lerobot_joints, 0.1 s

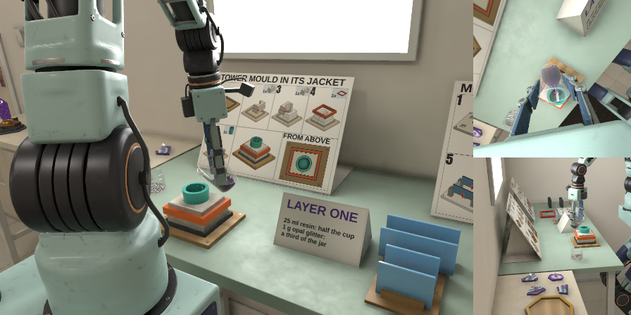R joints -29 13 -11 122 0 44 64, 408 116 922, 4 -4 -100, -71 -70 0, 56. Torso joints 305. Base. Camera -181 -325 1230, 78 51 -36, 53 -85 -6
{"j1.pos": -29.0, "j2.pos": 13.3, "j3.pos": -11.1, "j4.pos": 121.6, "j5.pos": -0.3, "j6.pos": 43.9, "j7.pos": 63.7, "grip.pos": 40, "t1.pos": 305.0, "forward.pos": 0.0, "left.pos": 0.0, "turn_left.pos": 0.0}

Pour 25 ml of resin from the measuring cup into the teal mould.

{"j1.pos": -29.0, "j2.pos": 13.3, "j3.pos": -11.1, "j4.pos": 121.6, "j5.pos": -0.4, "j6.pos": 43.9, "j7.pos": 63.8, "grip.pos": 39, "t1.pos": 305.0, "forward.pos": 0.0, "left.pos": 0.0, "turn_left.pos": 0.0}
